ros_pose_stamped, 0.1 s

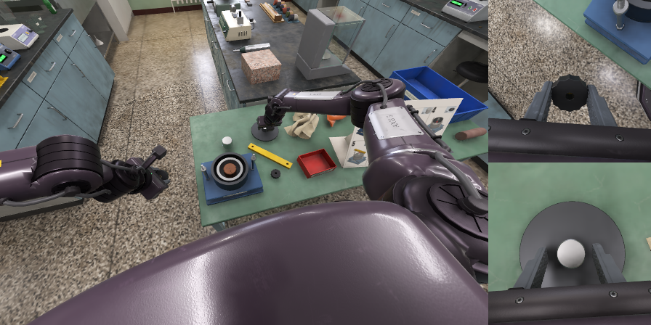R 655 -346 41, 45 -10 -89, -21 -98 0, 57. L 430 147 219, 47 -10 -88, -82 -42 -39, 42. Base. Head -20 59. Camera 121 -24 694, 48 -18 -86, -35 -94 0
right_pose: {position: {x: 0.6549, y: -0.3461, z: 0.0414}, orientation: {x: 0.967, y: -0.101, z: 0.233, w: 0.026}}
right_gripper: {position: 0.0565}
left_pose: {position: {x: 0.4303, y: 0.1471, z: 0.2191}, orientation: {x: -0.812, y: 0.529, z: -0.229, w: 0.089}}
left_gripper: {position: 0.0419}
base: {forward: 0.0000, left: 0.0000, turn_left: 0.000}
head: {pan: -0.357, tilt: 1.027}

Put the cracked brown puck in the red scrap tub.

right_pose: {position: {x: 0.6515, y: -0.3417, z: 0.0802}, orientation: {x: 0.967, y: -0.096, z: 0.233, w: 0.025}}
left_pose: {position: {x: 0.4300, y: 0.1471, z: 0.2196}, orientation: {x: -0.812, y: 0.529, z: -0.229, w: 0.089}}
left_gripper: {position: 0.0326}
base: {forward: 0.0001, left: -0.0001, turn_left: 0.000}
